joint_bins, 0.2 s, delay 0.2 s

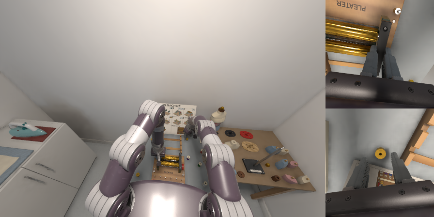R joints -3 76 16 46 0 41 -27, 581 -166 55, 1 0 -100, -50 87 0, 46. L joints -23 52 9 121 10 -2 12, 346 70 112, 0 0 -100, 1 100 0, 15. Torso joints 840. Base. Camera 26 7 920, 72 7 -69, 10 -100 0

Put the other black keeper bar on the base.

128 128 128 128 128 128 128 125 128 130 131 124 123 127 133 18 128 128 128 128
